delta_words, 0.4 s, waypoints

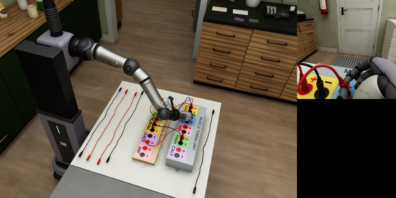R 241 1085 1004, 35 64 69, 91 -6 -41, 1, tips 13 29 90, 15 47 93, 6 38 52, -9 37 47. Base. Camera 1185, 0 69 72, 100 -1 0

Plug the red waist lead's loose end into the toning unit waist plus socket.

R up 8 tipaway 0 close 1t504512494i503487491m500500500r500500500 B500500500
